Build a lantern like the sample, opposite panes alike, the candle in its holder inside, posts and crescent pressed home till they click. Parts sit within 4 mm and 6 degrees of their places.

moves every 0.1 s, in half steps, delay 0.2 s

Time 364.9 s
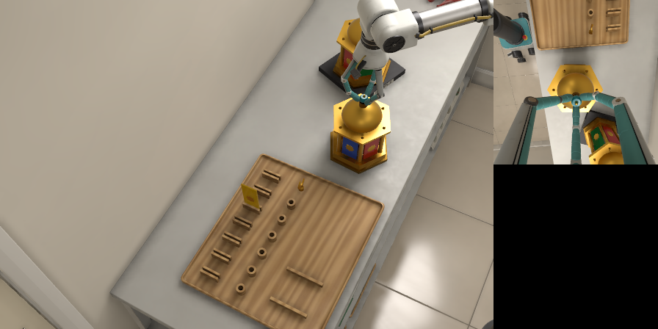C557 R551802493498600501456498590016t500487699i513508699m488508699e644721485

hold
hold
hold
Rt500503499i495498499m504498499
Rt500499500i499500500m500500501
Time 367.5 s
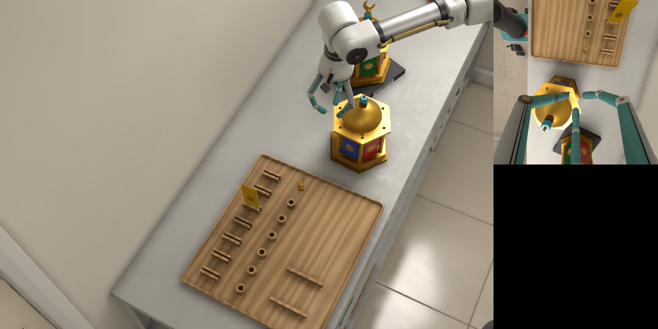C557 R527807483499600500434500576032t500478699i519511699m481511699e618719485

R433584425500466500500
R441586423500468500500e423534479
R447586419500470500500e427534476
R458584425500472500500e434536475
R470576435499478502500e452534480
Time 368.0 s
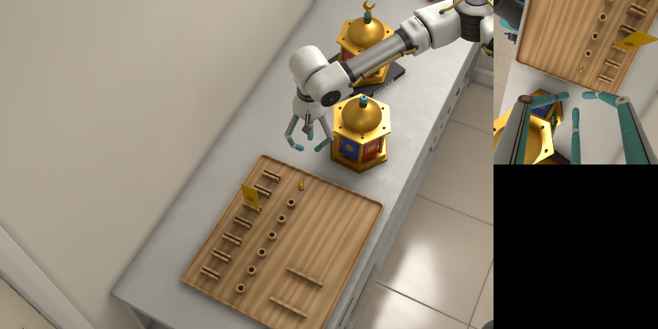C557 R513825468500600500418501558032t500478699i519511699m481511699e600726480

R484564452499484502500e465530485
R493548470e480524490
R497532485502496501500e492522494
R501518494502498501500e499516497
R502510496e496508498
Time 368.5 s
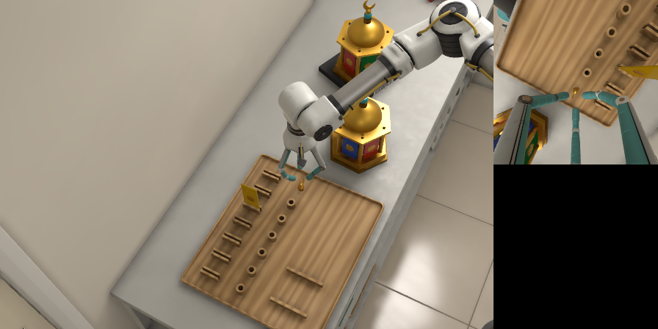C557 R508838459500600499412501548032t500478699i519511699m481511699e593731477

Re500502500
hold
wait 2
R501506498
R499518497
R499532497
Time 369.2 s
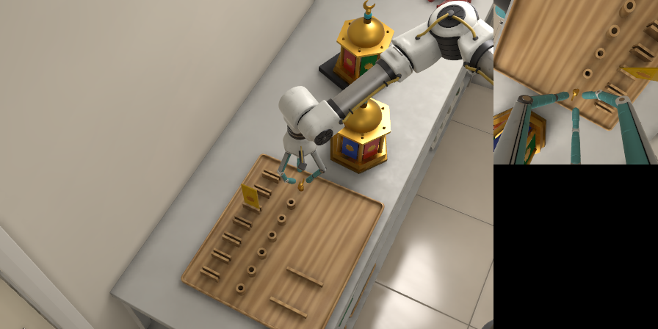C557 R508840459500600500412500548032t500478699i519511699m481511699e592733477

R499540497
R501542498
R501536498
R502526496
R502516496
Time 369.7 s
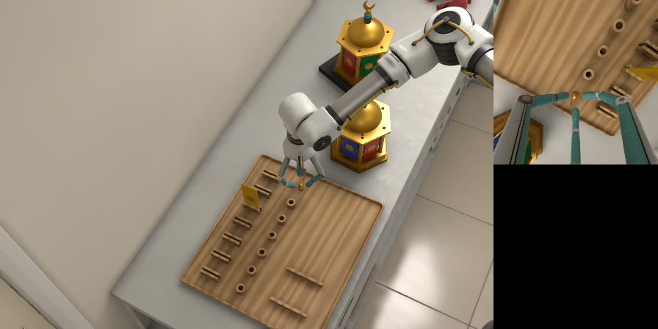C557 R508847459500600500412500548032t500478699i519511699m481511699e590737475

hold
hold
hold
R500498496
R501498494
hold
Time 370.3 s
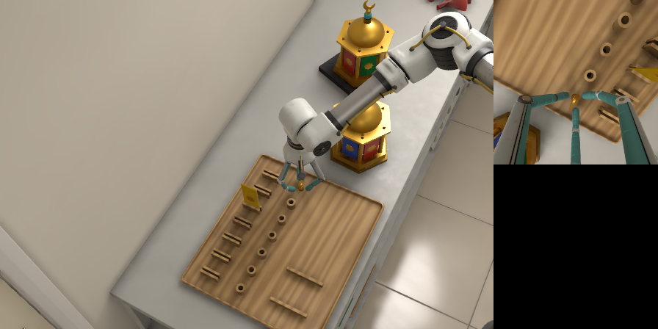C557 R508850459500600500412500548032t500478699i519511699m481511699e590738475

hold
hold
Rt500503500i498499500m502499500
Rt500505500i496498500m504498500
Rt500505500i496498500
Rt500505500i496498500m504498500
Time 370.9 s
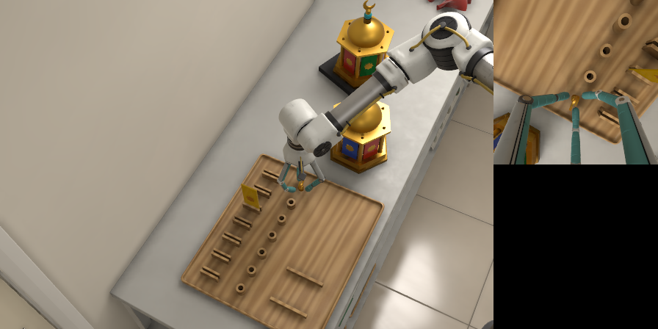C557 R508850459500600500412500548027t500481699i517510699m483510699e590738475

Rt500505500i496498500m504498500
Rt500505500i496498500m504498500
Rt500505500i496498500m504498500
Rt500505500i496497500m504498500
Rt500505500i496497500m503498500
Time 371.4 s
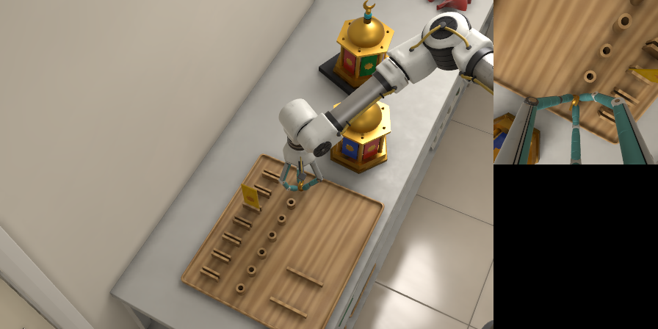C557 R508850459500600500412500548013t500488699i511507699m488507699e590738475

Rt500501500i496497500m504497500
Rt500499500i501500500m504497500
Rm504497500
Rm505496500
Rt500502499i498499499m502498499
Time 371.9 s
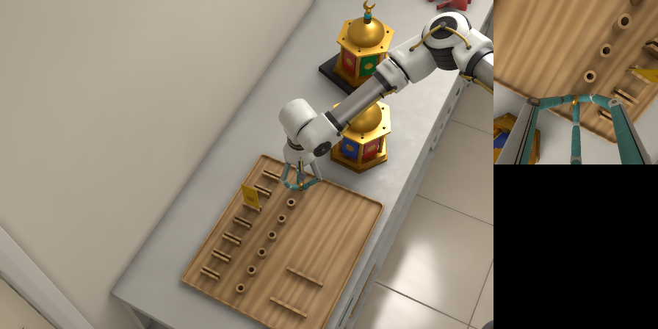C557 R508850459500600500412500548007t500490700i509505700m493505700e590738475

Rt500507497i492495497m507495496
Rt500509497i490494496m509494495
Rt500509497m509493496
R502496496t500509497i493495497m510492495
R502492496t500510496i492493496m512491494
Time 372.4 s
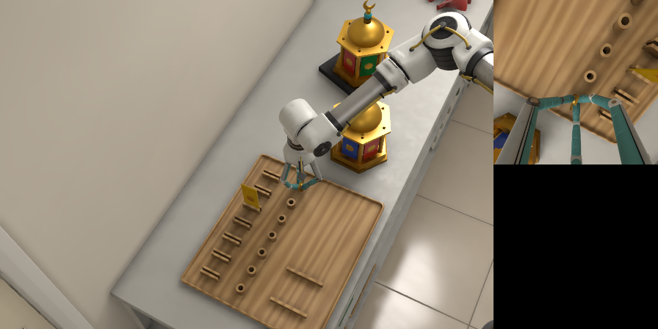C557 R508850459500600500412500548002t500491699i505504698m495505699e590738475

R502482496t500511496i490493496m513490494
R502470496t500512496i489492495m514489493
R504452500500498500500
R512436506500496500500e518468514
R527422518500492500500e537458521
